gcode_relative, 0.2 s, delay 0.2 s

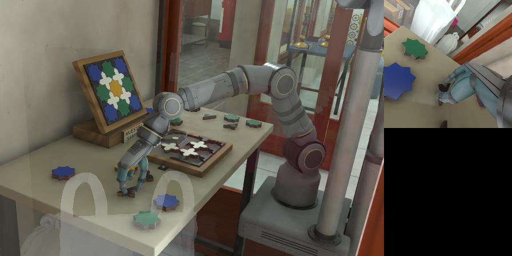R 377 444 25, 0 0 -100, 39 92 0, 16, tips 13 19 104, 13 59 105, 5 36 62. Base. Camera -100 1164 533, 39 -84 -37, -89 -45 8

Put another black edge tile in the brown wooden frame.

G91 G1 X0.0 Y0.0 Z0.0 A0.0 B0.0 C0.0 S7.8
M100 (thumb) 0.0 1.2 0.0
M100 (index) 0.0 -2.3 0.0
